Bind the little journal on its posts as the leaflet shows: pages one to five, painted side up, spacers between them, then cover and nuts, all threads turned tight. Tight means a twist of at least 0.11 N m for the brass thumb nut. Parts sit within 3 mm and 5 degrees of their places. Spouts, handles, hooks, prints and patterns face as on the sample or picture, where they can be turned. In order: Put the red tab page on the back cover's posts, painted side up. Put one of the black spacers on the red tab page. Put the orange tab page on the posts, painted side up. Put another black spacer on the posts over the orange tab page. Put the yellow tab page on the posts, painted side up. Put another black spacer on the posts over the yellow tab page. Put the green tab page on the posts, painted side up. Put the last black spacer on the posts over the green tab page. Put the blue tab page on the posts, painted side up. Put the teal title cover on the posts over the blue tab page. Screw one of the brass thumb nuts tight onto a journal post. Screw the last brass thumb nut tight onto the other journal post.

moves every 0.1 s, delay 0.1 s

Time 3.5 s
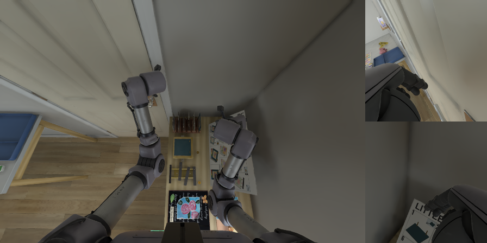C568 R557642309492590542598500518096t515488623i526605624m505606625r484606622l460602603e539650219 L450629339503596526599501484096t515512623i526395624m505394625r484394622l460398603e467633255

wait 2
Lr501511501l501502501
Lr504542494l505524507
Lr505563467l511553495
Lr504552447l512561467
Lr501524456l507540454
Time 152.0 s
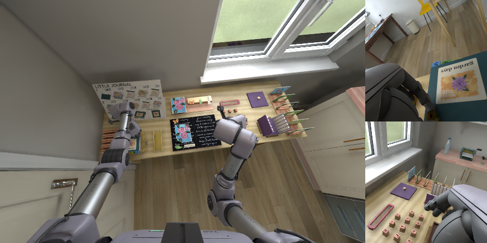C569 R560644308493590542599500517096t515488623i526605624m505606625r484606622l460602603e541651217 L420709306500600501442500582003t515467624i521441625m505455563r488457556l472459550e431634258

Lt501491498i499509497
Lt501498499i500502499
Lt500501500i500499500
hold
L500500500i500499500
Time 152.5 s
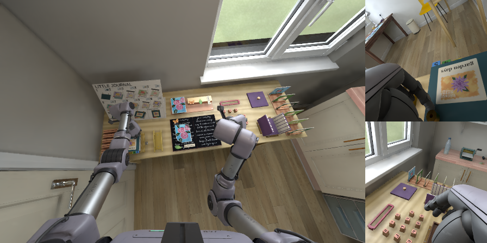C569 R560644308493590542599500517096t515488623i526605624m505606625r484606622l460602603e541651217 L420709306500600500442500582006t514468624i522440625m505455563r488457556l472459550e431634258

Lt500501500i500499500
Lt500504500i500496500
hold
Lm500501503r500501502l500501502
Lt501501500i500498500m500501506r500501505l501502505
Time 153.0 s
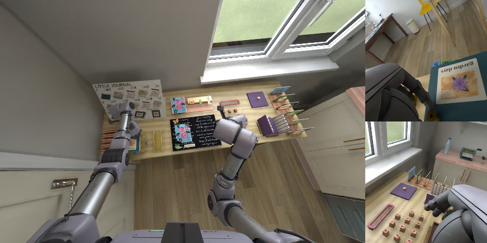C569 R560644308493590542599500517096t515488623i526605624m505606625r484606622l460602603e541651217 L420709306500600501442500582010t514471624i522436625m505455563r488457556l472459550e431634258

L500500500499498500500t501501500r500501505l501502506
L499499500499491500500m500500506r500501505l501502506
L499498501500483500500m500500506r500501505l500501504
L498498500500473500500r500502504
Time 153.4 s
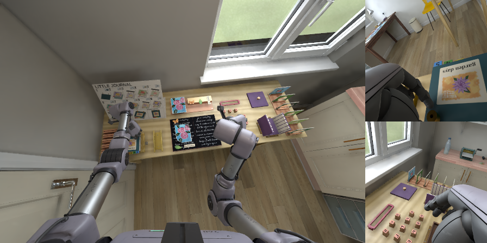C569 R560644308493590542599500517096t515488623i526605624m505606625r484606622l460602603e541651217 L420709306500600500438500578012t515473624i522434625m505457569r488458561l473462556e430634258

L499498500500464500500m500500503r500501503l500500501
L498499500500455500500l500500501
L498500500501448500500
L498500500501445500500
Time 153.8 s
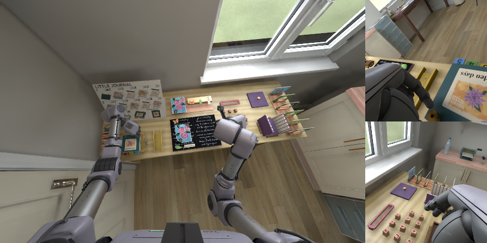C569 R560644308492590542598500517096t515488623i526605624m505606625r484606622l460602603e541652217 L419708307499600500407499538012t515473624i522434625m505457574r489460565l473462559e421639247

L499500500501445499500
L500500500501446499500
L499500499501446499500
L499500499501446500500
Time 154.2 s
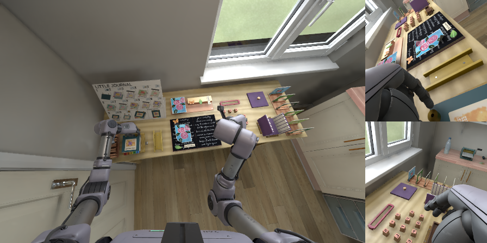C569 R560644308492590542598500517096t515488623i526605624m505606625r484606622l460602603e541652217 L418708307499600499409499458012t515473624i522434625m505457574r489460566l473462559e412645223

L499500499501446500500
L500500499502445500500
L500500498502446501500
L500500498501446501500
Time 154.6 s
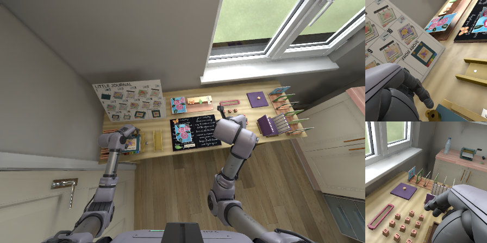C569 R560644308493590542599500517096t515488623i526605624m505606625r484606622l460602603e541651217 L418708306501600499469499405012t515473624i522434625m505457574r489460566l473462559e420650205

L500500499500446501500
L500500499500446501500
L501500499500446502500
L502500499500445502500
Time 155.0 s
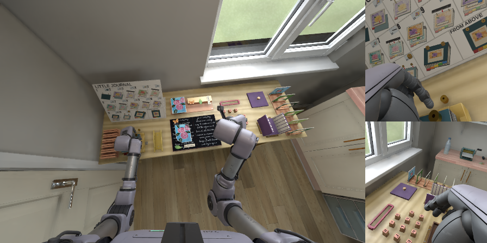C569 R560644308493590542599500517096t515488623i526605624m505606625r484606622l460602603e541651217 L417708305502600500547499412012t515473624i522434625m505457574r489460566l473462559e440654204

L502499500500446502500
L502499500499446501500
L502500500499445501500
L502499500499445501500
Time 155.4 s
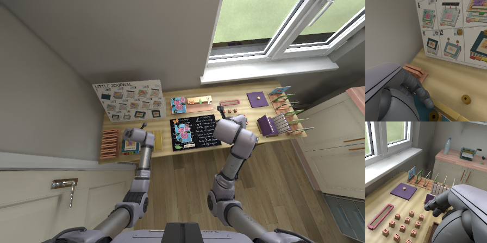C569 R560644308493590542599500517096t515488623i526605624m505606625r484606622l460602603e541651217 L418709305501600501596499473012t515473624i522434625m505457574r489460566l473462559e452653217

L502499500499445501500
L502500501499446501500
L501500501498447500500
L501500501498453500500
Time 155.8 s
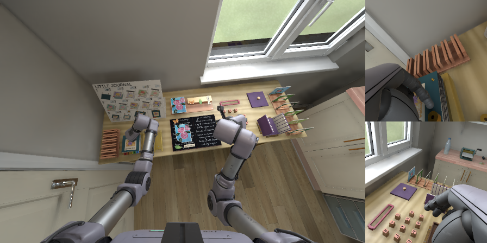C569 R560644308493590542599500517096t515488623i526605624m505606625r484606622l460602603e541651217 L419709305500600501586499551012t515473624i522434625m505457574r489460566l473462559e452647238

L501500501499463500500
L501501500499472500500
L500500500499482499500
L500500500499491499500
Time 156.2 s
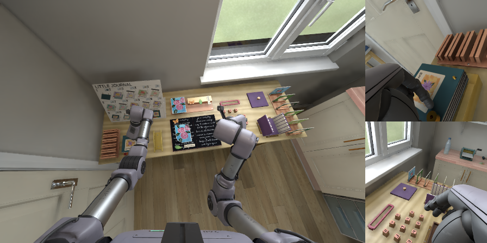C569 R560644308493590542599500517096t515488623i526605624m505606625r484606622l460602603e541651217 L419709305499600500543500590012t515473624i522434625m505457574r489460566l473462559e447640252

L500500500
L500500500500500500500
hold
hold
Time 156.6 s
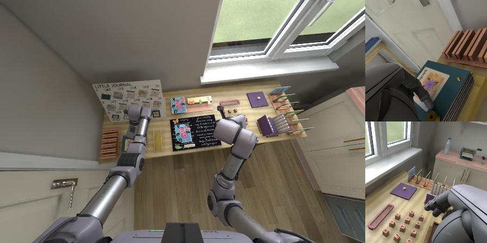C569 R560644308493590542599500517096t515488623i526605624m505606625r484606622l460602603e541651217 L419709305500600500536500593012t515473624i522434625m505457574r489460566l473462559e446639254

Lt500499500i500502500
L500501501500501500500t500496500i500504500
L500501501500506500500i500504500
L500500500500511500500i500505500
L501501499500518500500t500497500i500505500
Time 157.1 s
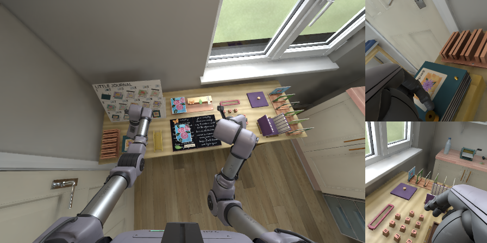C569 R560644308493590542599500517096t515488623i526605624m505606625r484606622l460602603e541651217 L419709306500600500541500591007t515470624i522438625m505457574r489460566l473462559e447639254

L500501499500524500500i500505500
L500500499500532500500t500499500i500502499
L500500499500537500500t500494498i499507497m500500498r500500499l500500499
L500501499500540500500t501488496i499512495m500500497r500500497l500500497
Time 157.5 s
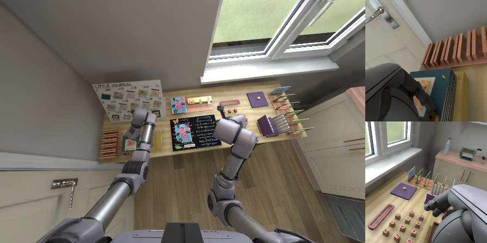C569 R560644308493590542599500517096t515488623i526605624m505606625r484606622l460602603e541651217 L419709305500600500574500567006t515469624i522440626m505457574r489460566l473462559e450643246

L499501499501541500500t501487496i499513495m500500497
L498500499501542500500t502487496m500500497r500500497
L498500499501543501500m500500497r500500497l500500498
L498500499501543501500m500500497l500500498
